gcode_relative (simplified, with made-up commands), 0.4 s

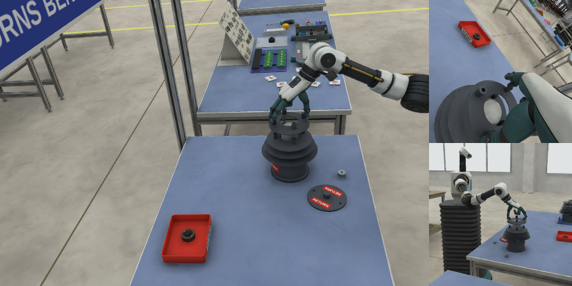R 507 -613 231, 2 -1 -100, 100 8 1, 96, tips 17 -4 124, 24 125 114, 4 117 125, -10 40 66, -21 39 59. Base. Camera 885 477 923, -8 -83 -56, -98 17 -12

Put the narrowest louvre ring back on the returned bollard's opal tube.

G91 G1 X0.4 Y-0.4 Z-5.5
